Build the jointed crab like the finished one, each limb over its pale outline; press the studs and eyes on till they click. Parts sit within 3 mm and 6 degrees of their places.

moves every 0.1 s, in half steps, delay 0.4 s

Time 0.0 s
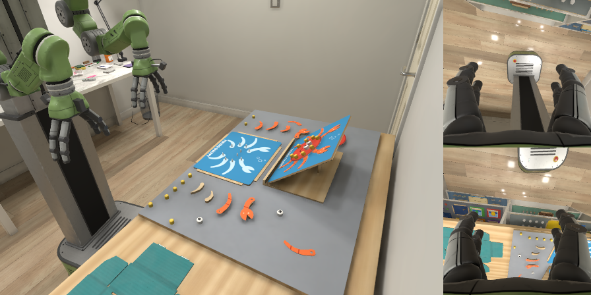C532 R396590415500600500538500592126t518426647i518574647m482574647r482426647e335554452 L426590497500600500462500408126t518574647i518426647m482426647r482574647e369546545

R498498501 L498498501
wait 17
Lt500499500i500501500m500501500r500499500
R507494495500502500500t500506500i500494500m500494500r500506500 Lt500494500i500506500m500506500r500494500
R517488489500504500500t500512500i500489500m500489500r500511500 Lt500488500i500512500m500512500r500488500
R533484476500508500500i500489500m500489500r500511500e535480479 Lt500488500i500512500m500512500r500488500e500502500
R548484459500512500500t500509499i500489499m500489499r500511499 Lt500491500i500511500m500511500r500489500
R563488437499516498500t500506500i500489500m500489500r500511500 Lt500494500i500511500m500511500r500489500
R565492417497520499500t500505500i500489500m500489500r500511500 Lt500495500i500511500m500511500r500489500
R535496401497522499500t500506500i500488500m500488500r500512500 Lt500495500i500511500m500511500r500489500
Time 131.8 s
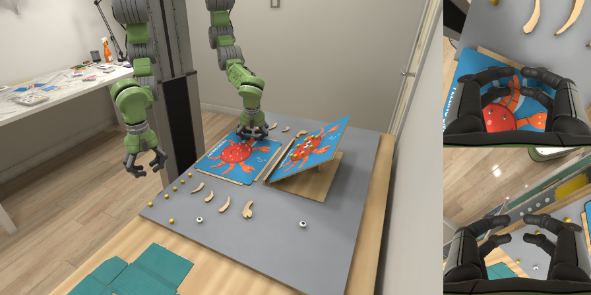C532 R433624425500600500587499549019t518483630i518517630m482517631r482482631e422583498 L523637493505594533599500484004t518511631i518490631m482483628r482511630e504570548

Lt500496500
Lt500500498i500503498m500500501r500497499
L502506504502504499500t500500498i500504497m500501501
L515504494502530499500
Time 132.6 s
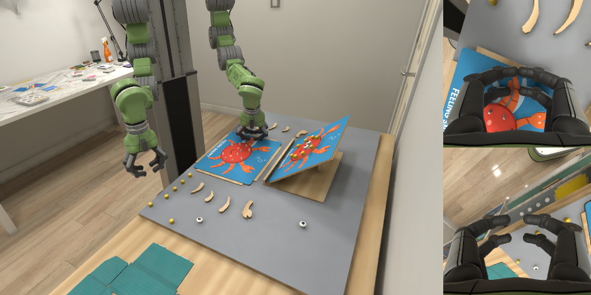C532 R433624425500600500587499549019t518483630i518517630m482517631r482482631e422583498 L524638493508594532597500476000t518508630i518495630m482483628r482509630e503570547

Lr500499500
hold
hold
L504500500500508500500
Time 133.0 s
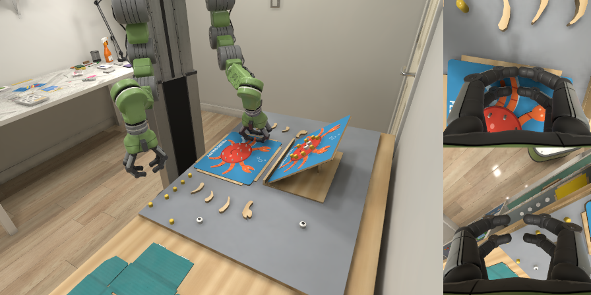C532 R433624425500600500587499549019t518483630i518517630m482517631r482482631e422583498 L527638491514594531591500459000t518508631i518495630m482484629r482508629e503569547

L507500497500514500500
L506500498500512500500
hold
hold
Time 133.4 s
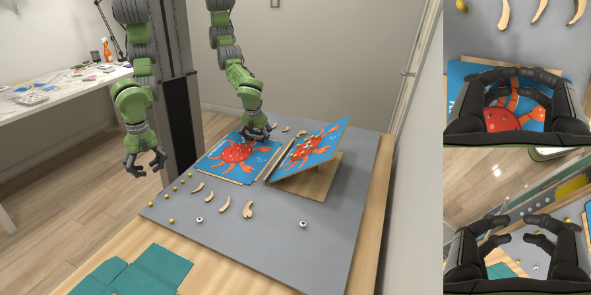C532 R433624425500600500587499549019t518483630i518517630m482517631r482482631e422583498 L527638491514594531590500457000t518508631i518495631m482484629r482508629e503569547

hold
L504500500499506498500i500503498
L506500498499512498500
L504500498t500499499
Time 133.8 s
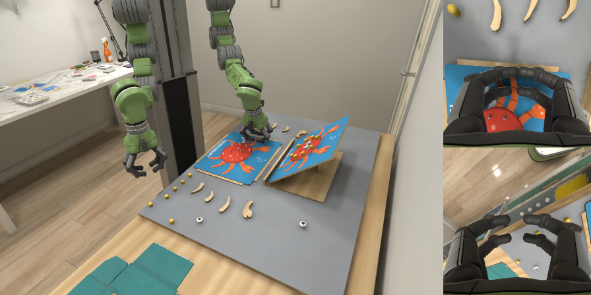C532 R433624425500600500587499549019t518483630i518517630m482517631r482482631e422583498 L528638490516594530588500453000t518508631i518495631m482484629r482508629e503569546

hold
hold
Li500502499
Lt500502499i500498499r500502500
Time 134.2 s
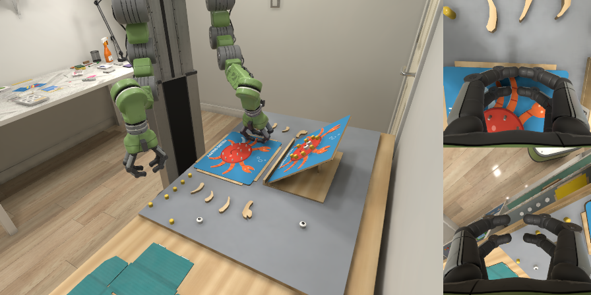C532 R433624425500600500587499549019t518483630i518517630m482517631r482482631e422583498 L529638489518594529585500448000t518508631i518495630m482484629r482508629e503569546

Lt500507500i500491500m500499501r500506501
Lt500510501i500487501m500499502r500510502
Lt500508501i500489501m500498502r500510502
Lr500509501
hold
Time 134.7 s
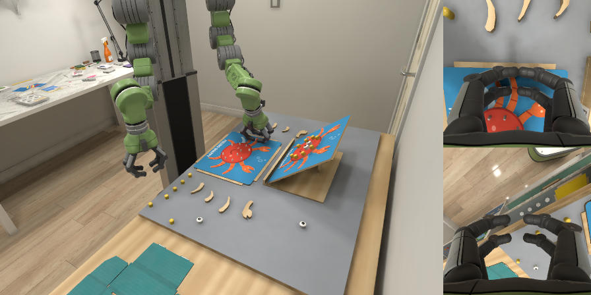C532 R433624425500600500587499549019t518483630i518517630m482517631r482482631e422583498 L529638489518594529585500448001t518510630i518493630m482484629r482509629e503569546

Lm500498502r500505501
L502500504t500499500m500497502
L502494504
L500488504500502500500
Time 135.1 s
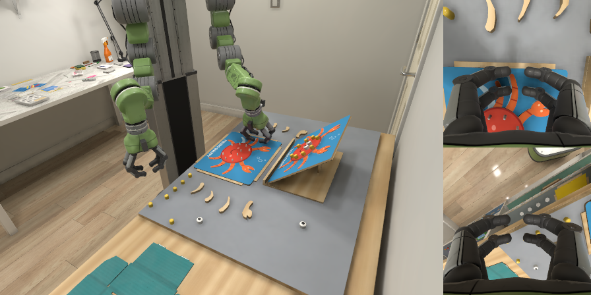C532 R433624425500600500587499549019t518483630i518517630m482517631r482482631e422583498 L529637489518594529585499448019t518518631i518483631m482484630r482518630e503569546

L496478510497506503500r500499501
L493474520495510504500m500501499r500497500
L487480538493520505500
L480490556490532508500
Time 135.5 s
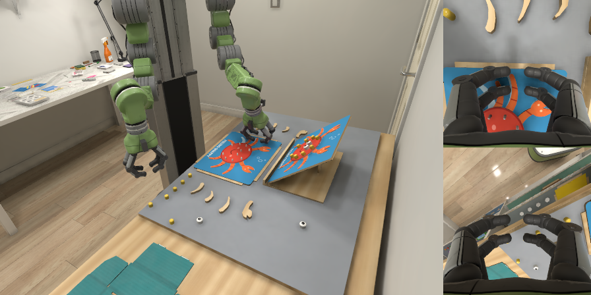C532 R433624425500600500587499549019t518483630i518517630m482517631r482482631e422583498 L529636489518594529585500448019t518517631i518482631m482481632r482521631e503569547

L470498575486544514500
L466502590483552518500
L466504596484558519500
L465506594488558522500
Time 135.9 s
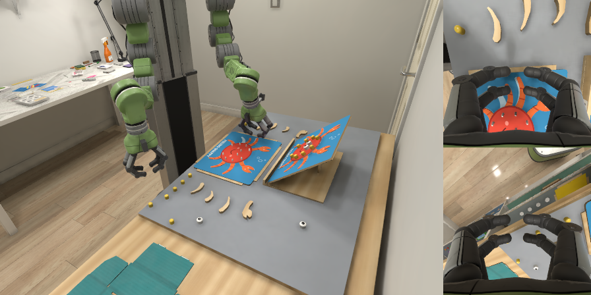C532 R433624425501600500587499549019t518483630i518517630m482517631r482482631e422583498 L526632496518596521576500435019t518517631i518482631m482482631r482518631e500570559

Re500498500 L468506580493548520500e476508594
Re500496500 L476508562495536515500e479518569
Re500496500 L483510542498526512500e485516543
L489508526499516507500
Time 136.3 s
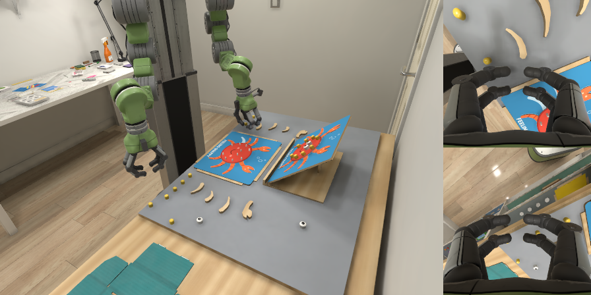C532 R433624425501600500587499549019t518483630i518517630m482517631r482482631e422583498 L517633517507600502540499408019t518517631i518482631m482482631r482518631e495571588

L495506515
L499504507
hold
hold
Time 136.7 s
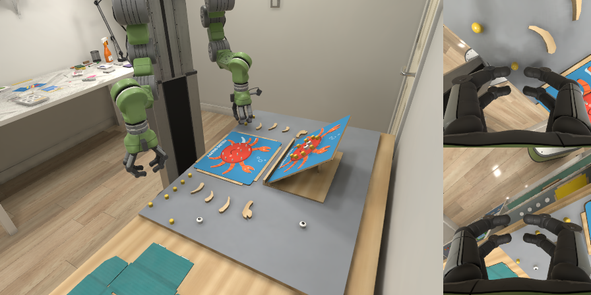C532 R433624425500600500587499549019t518483630i518517630m482517631r482482631e422582498 L514635524501600499524499403019t518517631i518482631m482482631r482518631e491573599

hold
Le500512496
hold
hold
L500508500501502502500
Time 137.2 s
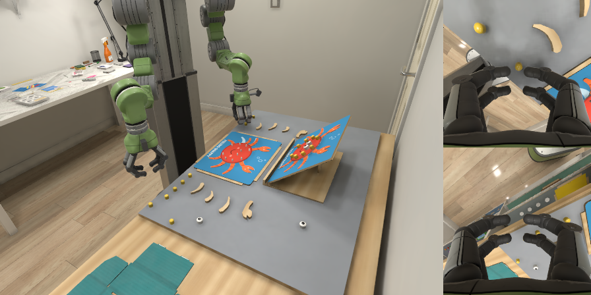C532 R433624425500600500587499549019t518483630i518517630m482517631r482482631e422582498 L514635525500600499524499403019t518517631i518482631m482482631r482518631e491573599

L499518498
L499520498
L500516500500500500500
L501512502
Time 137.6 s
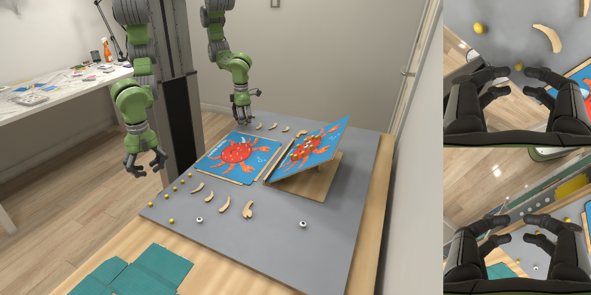C532 R433624425500600500587499549019t518483630i518517630m482517631r482482631e422582498 L514636525500600500523500403019t518517631i518482631m482482631r482518631e491574599

L499508503
hold
Le501518497
hold
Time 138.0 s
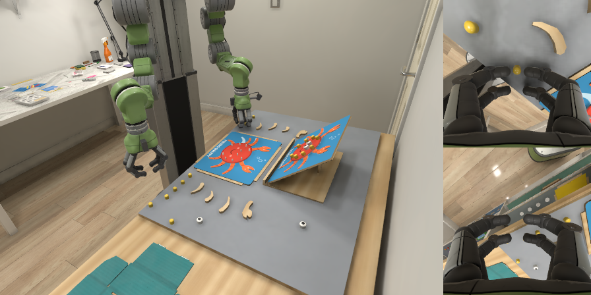C532 R433624425500600500587499549019t518483630i518517630m482517631r482482631e422582498 L514640524499600500523500403019t518517631i518482631m482482631r482518631e492576598

hold
Lt500498500i500503500m500503500r500497500
Lt500496500i500505500m500505500r500495500
Lt500496500i500505500m500505500r500495500
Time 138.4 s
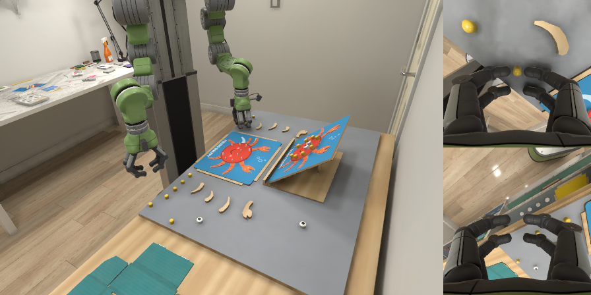C532 R433624425500600500587499549019t518483630i518517630m482517631r482482631e422582498 L514640524499600500523500403019t518517631i518482631m482482631r482518631e492577598

Lt500496500i500505500m500505500r500495500
Lt500497500i500505500m500505500r500495500
Lt500502500i500500499m500505500r500495500
Li500500499m500505500r500495500
Lm500505500r500495500
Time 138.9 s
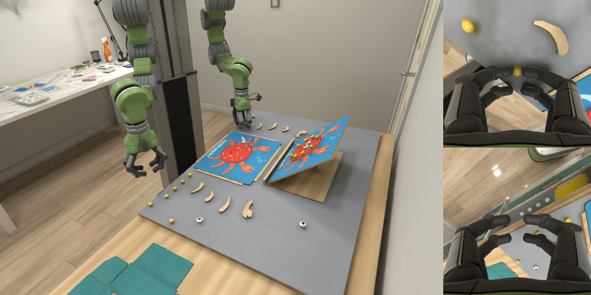C532 R433624425500600500587499549019t518483630i518517630m482517631r482482631e422582498 L514640524499600500523500403011t518513631i518486631m482487631r482513631e492577598

Lt500498499i500502499m500501499r500499499
Lt500495498i500506498m500503497r500496497
Lt500493497i500509496m500506495r500493495
Lt500493497i500510496m500507496
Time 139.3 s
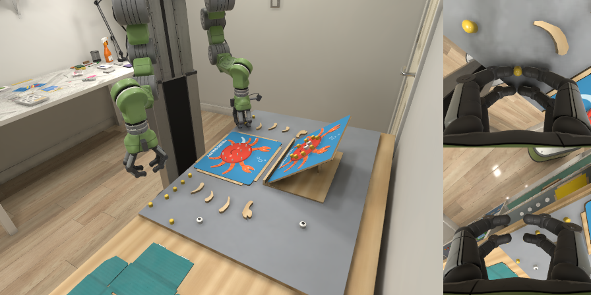C532 R433624425500600500587499549019t518483630i518517630m482517631r482482631e422582498 L514640524499600500523500403012t518515631i518487631m482493631r482507631e492577598

L501498502r500493496
L501492502m500507497
L500484500i500509495
L497476493500504500500
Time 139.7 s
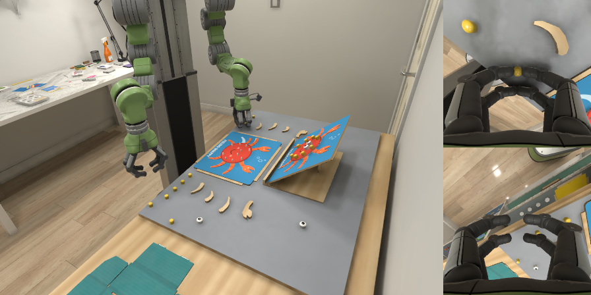C532 R433624425500600500587499549019t518483630i518517630m482517631r482482631e422582498 L514640524499600500523500403008t518513630i518489630m482494629r482506629e492577598

L493470483500512500500
L491472463500522500500
L487480443500532500500
L482490419500544500500
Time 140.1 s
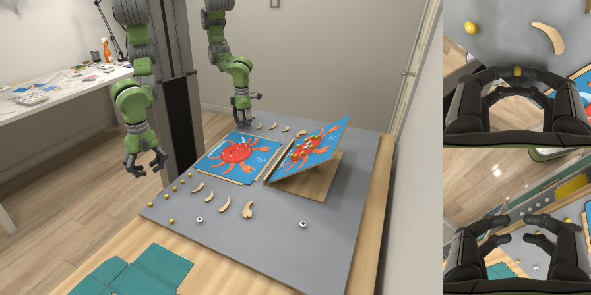C532 R433624425500600500587499549019t518483630i518517630m482517631r482482631e422582498 L514637524499600500522500402008t518513631i518489631m482494629r482506630e492576597

L479496403500552500500
L476498395499556503500
L475498398498558501500
L480500413498550501500
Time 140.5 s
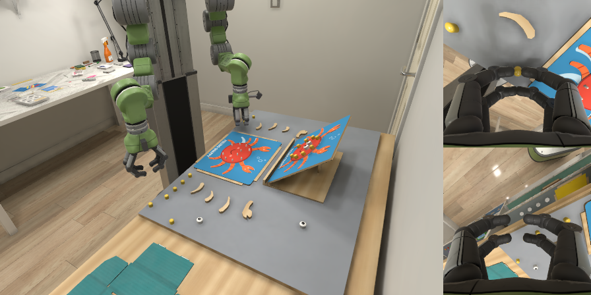C532 R433624425500600500587500549019t518483630i518517630m482517631r482482631e422582498 L511633511500600501499501400008t518513631i518489631m482494629r482506630e495576586

L485500433498538501500
L490502454496526502500
L494502474496516502500
L496504491
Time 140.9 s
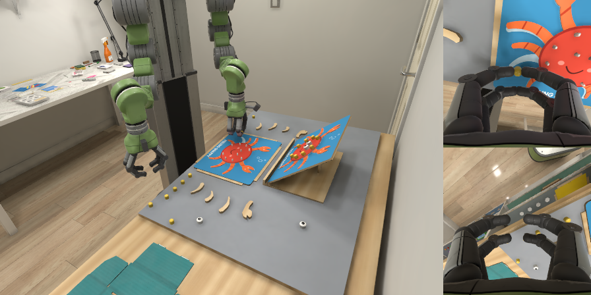C532 R433624425500600500587500549019t518483630i518517630m482517631r482482631e422582499 L506633488500600502457501410008t518513631i518489631m482494629r482506630e498574566

L499504498
hold
hold
L502500504
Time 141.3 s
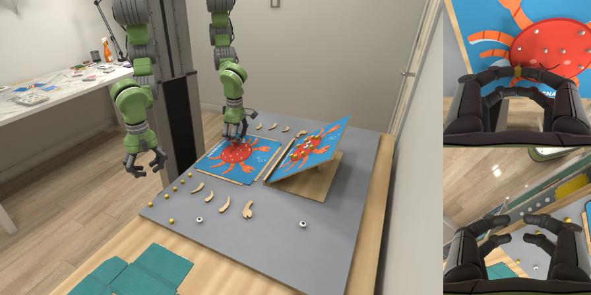C532 R433624425500600500587499549019t518483630i518517630m482517631r482482631e422582499 L505634483499600501448500415008t518513631i518489631m482494629r482506630e498573559

hold
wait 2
L503502501499500498500
L504504500
L504506500499500498500
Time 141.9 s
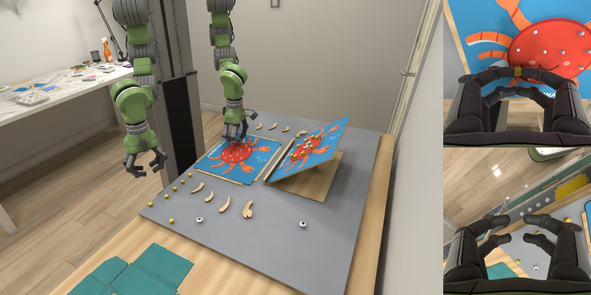C532 R433624425500600500587499549019t518483630i518517630m482517631r482482631e422582499 L505634483499600500448500415008t518513631i518489631m482494629r482506630e498574559

L503506501
L501506502
L499504503
L499502503
hold
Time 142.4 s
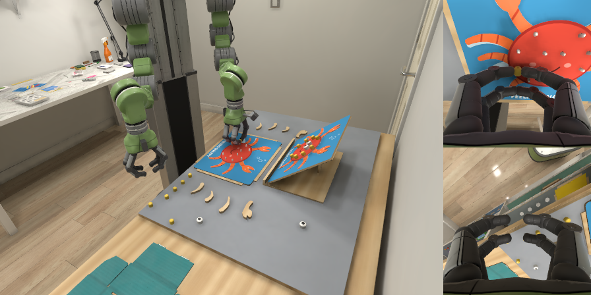C532 R433624425500600500587499549019t518483630i518517630m482517631r482482631e422582499 L505636482500600500448500415008t518513631i518489631m482494629r482506630e498574559

L501500502
hold
Lt500496498i500507496m500505497r500495497
Lt500499499i500503499m500502499r500498499
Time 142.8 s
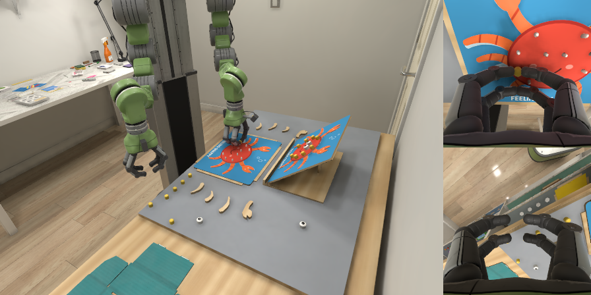C532 R433624425500600500587499549019t518483630i518517630m482517631r482482631e422582499 L505637482500600500448500415008t518513631i518489631m482494629r482506630e498575559

L499496503t500501500i500499500m500499500r500501500
L499486503t500501500
L499480503t500502500i500498500m500498500r500502500
L499486503t500502500i500498500m500497500r500502500
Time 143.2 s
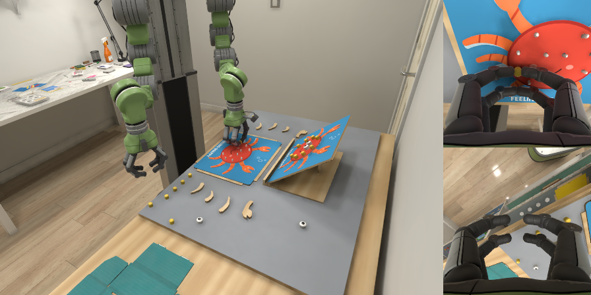C532 R433624425500600500587499549019t518483630i518517630m482517631r482482631e422582499 L505637482500600500448500415008t518513631i518489631m482494629r482506630e498575559

Lt500504500i500496500m500496500r500504500
Lt500502500i500497500m500495500r500505500
Lt500500499i500499499m500495500r500506500
Lt500494500i500504500m500502501r500497501
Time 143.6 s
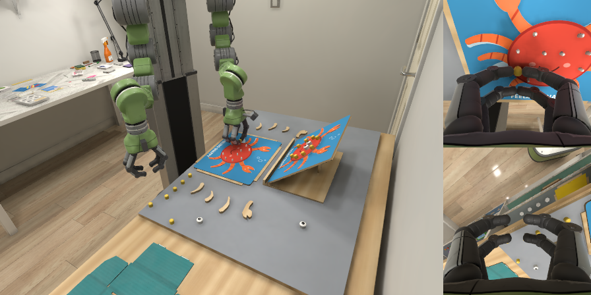C532 R433624425500600500587499549019t518483630i518517630m482517631r482482631e422582499 L505634482500600500448500415012t518515631i518487631m482492630r482508630e498574559

Lt500492500i500505500m500504501r500496501
Li500505500m500504501
L501500502t500495500i500505500m500505500r500495500
Lt500496500i500505500m500505500r500495500
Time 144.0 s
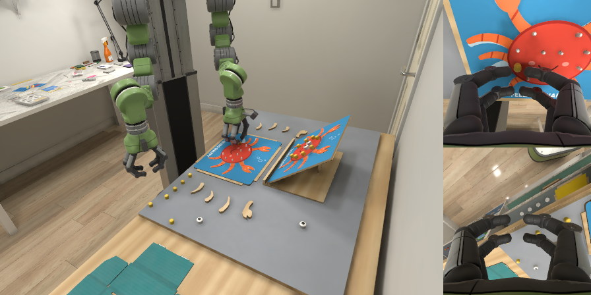C532 R433624425500600500587499549019t518483630i518517630m482517631r482482631e422582499 L505634482500600500448500415015t518516631i518485631m482487630r482513630e498574559

L501502502t500496500i500505500
L501504502t500496500i500505500
L499510503t500498498i500504498m500505497r500495497
L500516504t500496497i500507496m500508495r500491495
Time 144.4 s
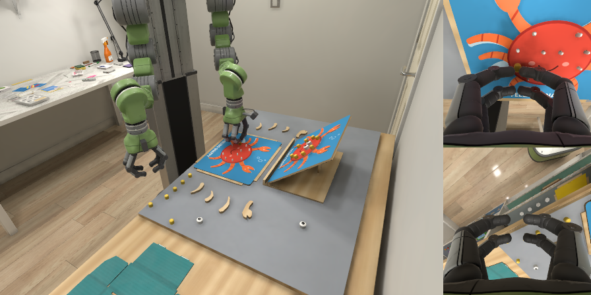C532 R433624425500600500587499549019t518483630i518517630m482517631r482482631e422582499 L505634482500600500448500415001t518508631i518491631m482493631r482507631e498574559

L500524504t500495496i500510494m500512493r500488493
L502528504501500502500
L500526506
L500524506t500496500i500509498
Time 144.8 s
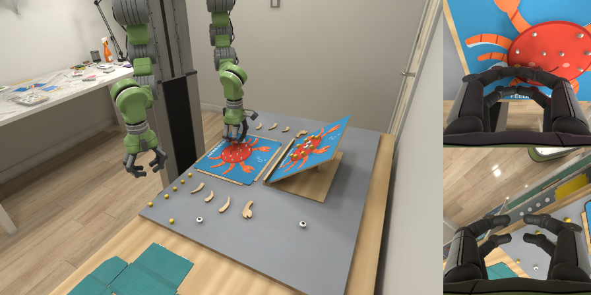C532 R433624425500600500587499549019t518483630i518517630m482517631r482482631e422582499 L505635482501600499448500415000t518505629i518494629m482494631r482506631e498574559

hold
hold
L500528506
L500532506
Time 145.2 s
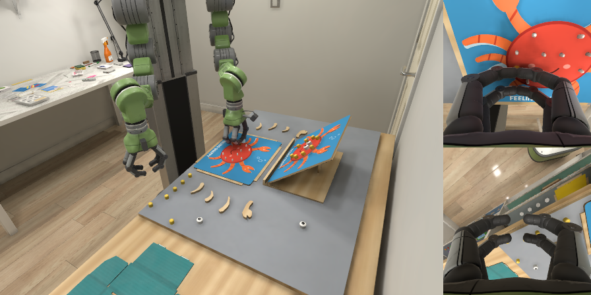C532 R433624425501600500587499549019t518483630i518517630m482517631r482482631e422582498 L505636482501600498448499415000t518505627i518494627m482494631r482505631e498575559

Li500509499
hold
L500530506
hold
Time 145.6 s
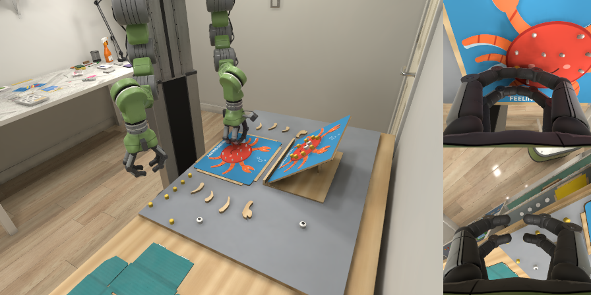C532 R433624425501600500587499549019t518483630i518517630m482517631r482482631e422582498 L505637482501600498448499415000t518504626i518493626m482494631r482505631e498575559

L501526508i500509500m500511494
L501506508t500501502i500505501m500505495r500495495
L500486506t500508504i500496504m500496498r500505498
L500482504t500512503i500489503m500489499r500511499
L499482503t500511503m500489501r500511501
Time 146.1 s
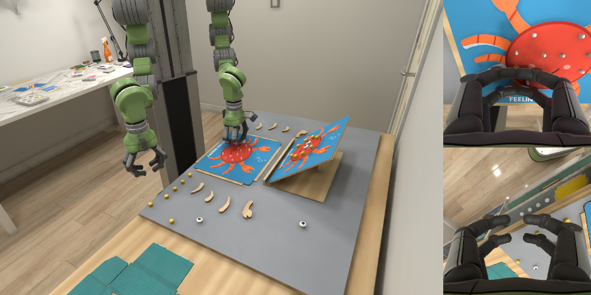C532 R433624426501600500587499549019t518483630i518517630m482517631r482482631e422582498 L505637482501600498448499415000t518504626i518493626m482494631r482505631e498575559

L500486506500494500500t500506501i500492501r500509501
L503488507499486498500
L508492510498474494500r500502500
L513494510497460493500
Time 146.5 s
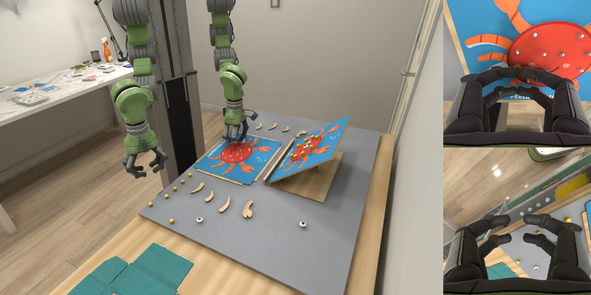C532 R434625425500600501587499549019t518483630i518517630m482517631r482482631e422582498 L505634482500600500448500415009t518513630i518488630m482489630r482511630e498574559

L517496515496444491500
L518498518497432488500
L519498520500426485500
L520496518500426485500
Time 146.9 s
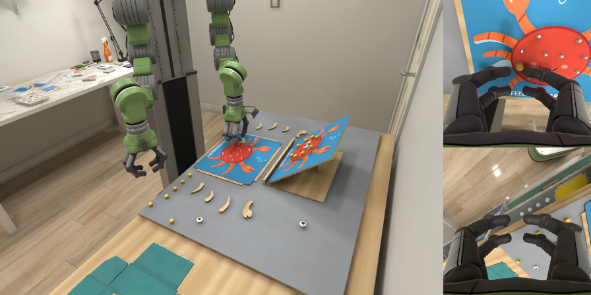C532 R433624425500600500587499549019t518483630i518517630m482517631r482482631e422582499 L507632484504600499465500406018t518517631i518483630m482483631r482517631e498574561

L522498517503426486500
L520498518505426487500
L520498518507426486500
L521498520508426488500
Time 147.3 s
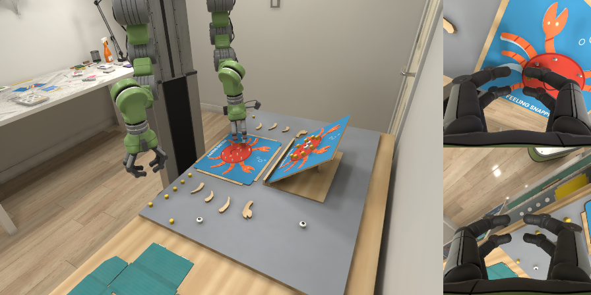C532 R433624425500600500587499549019t518483630i518517630m482517631r482482631e422582499 L511631487513599502517500401018t518517631i518483630m482483631r482517631e497576562

L523498519511426489500
L520498518511428491500
L517498515510438494500
L514502514507452497500
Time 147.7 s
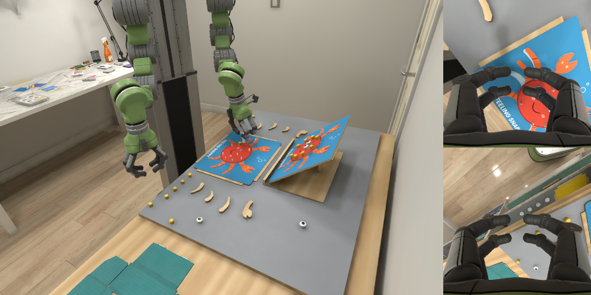C532 R433624425500600500587499549019t518483630i518517630m482517631r482482631e422582499 L515631490518597514561500421018t518517631i518483630m482483631r482518631e498575558

L511504511506468498500
L506506508504480498500
L502504504e503492492
Re501504497 L500506504e501490497
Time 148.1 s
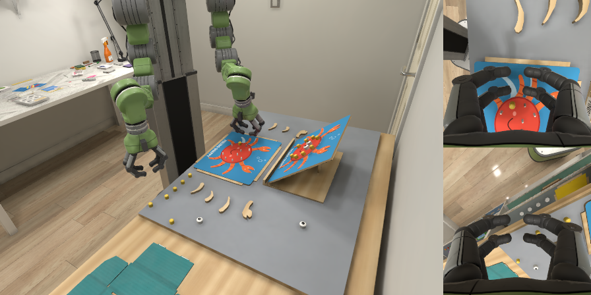C532 R433624425500600500587499549019t518483630i518517630m482517631r482482631e422582499 L519631494513595529592500460018t518517631i518483630m482483631r482518631e501573552

Le499494498
L501504502
L501500502500500500500
hold
